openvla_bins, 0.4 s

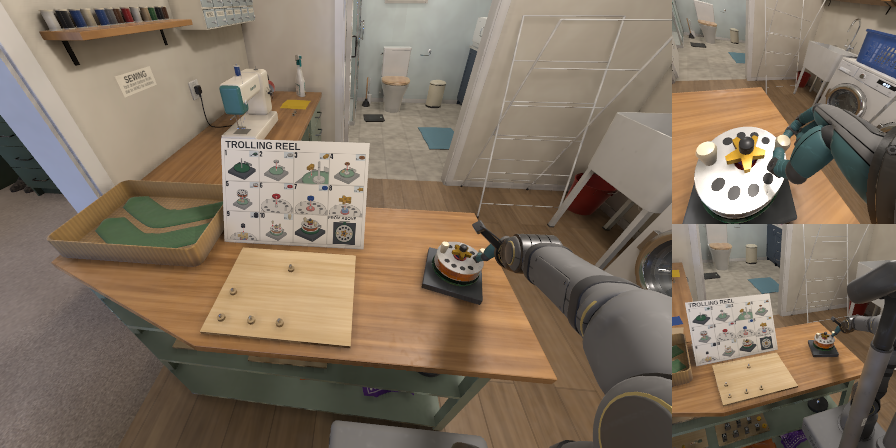R 346 74 637, -28 39 88, 84 -35 42, 6, tips 15 26 90, 15 51 91, 6 38 53. Base. Camera 566, 0 -77 -64

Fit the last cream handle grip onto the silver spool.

128 133 132 128 128 128 0 128 127 129 128 127 127 128 128 128 128 128 128
